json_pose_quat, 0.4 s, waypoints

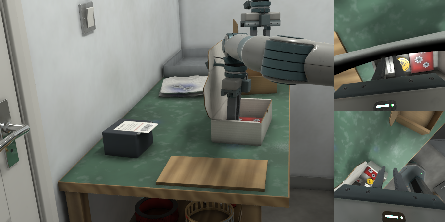R 574 -256 181, 1 14 -99, -90 -44 -7, 30. L 641 32 33, 6 5 -100, -18 -98 -6, 25. Base. Camera 499 1318 543, 25 -91 -32, -97 -24 -7
{"right": {"position": [0.574, -0.256, 0.181], "rotation": [0.061, -0.847, 0.528, 0.034], "gripper": 0.030}, "left": {"position": [0.641, 0.032, 0.033], "rotation": [0.027, -0.995, 0.090, -0.026], "gripper": 0.025}, "base": [0.000, 0.000, 0.000]}

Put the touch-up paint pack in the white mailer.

{"right": {"position": [0.573, -0.256, 0.182], "rotation": [0.061, -0.847, 0.528, 0.033]}, "left": {"position": [0.641, 0.038, 0.024], "rotation": [0.052, -0.996, 0.065, -0.001], "gripper": 0.024}, "base": [0.000, 0.000, 0.001]}
